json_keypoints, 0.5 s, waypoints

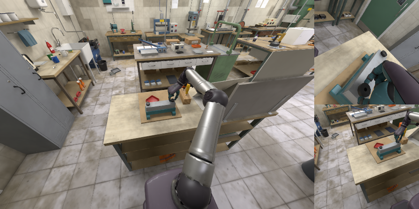R 621 -105 154, 0 0 -100, -21 98 0, 19, tips 14 23 124, 15 68 126, 7 45 63, -10 43 56, -22 42 51. Base. Camera 24 137 708, 71 -14 -69, -19 -98 0
{"arm": {"points": [621.1, -104.7, 273.6, 625.2, -123.5, 153.6, 617.3, -85.7, 153.6], "thumb": [14.4, 22.9, 124.2], "index": [14.7, 67.8, 125.8], "middle": [6.7, 45.2, 62.6], "ring": [-10.0, 42.7, 55.8], "little": [-21.9, 42.2, 50.6]}, "base": [0.0, 0.0, 0.000]}

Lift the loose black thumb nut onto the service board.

{"arm": {"points": [622.1, -104.1, 282.3, 606.0, -120.4, 162.3, 638.2, -88.7, 162.2], "thumb": [14.6, 19.1, 124.2], "index": [14.8, 74.6, 125.0], "middle": [6.2, 43.5, 72.8], "ring": [-9.9, 40.7, 63.6], "little": [-21.1, 40.2, 56.2]}, "base": [0.1, 0.0, 0.000]}
